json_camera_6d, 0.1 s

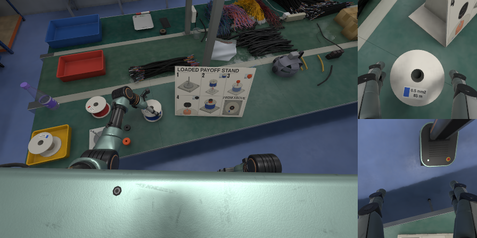R 253 245 659, 0 45 89, -100 -2 1, 126, tips 0 -75 146, 12 74 147, -12 74 147. L -162 -76 885, 37 12 92, 63 70 -35, 126, tips 0 75 145, 12 -74 147, -12 -74 147. Base. Camera 842, 0 -45 -89
{"right": {"position": [0.253, 0.245, 0.659], "rotation": [-0.019, 0.892, -0.451, -1.000, -0.016, 0.010], "gripper": 0.126, "thumb": [0.000, -0.075, 0.146], "index": [0.012, 0.074, 0.147], "middle": [-0.012, 0.074, 0.147]}, "left": {"position": [-0.162, -0.076, 0.885], "rotation": [0.684, -0.707, -0.179, 0.629, 0.696, -0.345], "gripper": 0.126, "thumb": [0.000, 0.075, 0.145], "index": [0.012, -0.074, 0.147], "middle": [-0.012, -0.074, 0.147]}, "base": [0.000, 0.000, 0.000]}

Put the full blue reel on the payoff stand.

{"right": {"position": [0.252, 0.245, 0.659], "rotation": [-0.019, 0.893, -0.451, -1.000, -0.016, 0.011], "gripper": 0.126, "thumb": [0.000, -0.075, 0.146], "index": [0.012, 0.074, 0.147], "middle": [-0.012, 0.074, 0.147]}, "left": {"position": [-0.162, -0.067, 0.902], "rotation": [0.683, -0.708, -0.181, 0.630, 0.696, -0.345], "gripper": 0.126, "thumb": [0.000, 0.075, 0.145], "index": [0.012, -0.074, 0.147], "middle": [-0.012, -0.075, 0.147]}, "base": [0.000, 0.000, 0.000]}
